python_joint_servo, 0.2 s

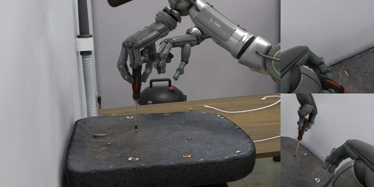R joints 48 12 81 48 -67 -18, 828 -82 374, 27 41 -87, 70 54 47, 44, tips 18 24 148, 28 86 149, 8 86 149, -12 48 79, -26 47 71. L joints 66 7 63 -10 -91 34, 893 182 413, 9 1 -100, -91 -40 -9, 19, tips 16 -38 147, 27 -73 148, 7 -76 149, -12 -51 67, -26 -50 61. Torso joints 480. Camera 677 1450 672, 16 -96 -23, -99 -15 -4
right.servo_j([0.834, 0.209, 1.409, 0.837, -1.176, -0.316])
right.gripper.move(0.044)
right.move_thumb(0.018, 0.024, 0.148)
right.move_index(0.028, 0.086, 0.149)
right.move_middle(0.008, 0.086, 0.149)
right.move_ring(-0.012, 0.048, 0.079)
right.move_little(-0.026, 0.047, 0.071)
left.servo_j([1.159, 0.126, 1.101, -0.177, -1.597, 0.601])
left.gripper.move(0.019)
left.move_thumb(0.016, -0.038, 0.147)
left.move_index(0.027, -0.073, 0.148)
left.move_middle(0.007, -0.076, 0.149)
left.move_ring(-0.012, -0.051, 0.067)
left.move_little(-0.026, -0.050, 0.061)
torso.move(0.480)

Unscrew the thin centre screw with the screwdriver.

right.servo_j([0.834, 0.209, 1.407, 0.837, -1.175, -0.317])
right.move_middle(0.008, 0.087, 0.148)
right.move_ring(-0.012, 0.048, 0.078)
right.move_little(-0.025, 0.047, 0.071)
left.servo_j([1.243, 0.043, 0.924, -0.455, -1.749, 1.039])
left.gripper.move(0.004)
left.move_thumb(0.021, -0.061, 0.139)
left.move_index(0.026, -0.065, 0.146)
left.move_middle(0.006, -0.062, 0.144)
left.move_ring(-0.012, -0.051, 0.066)
left.move_little(-0.025, -0.049, 0.061)
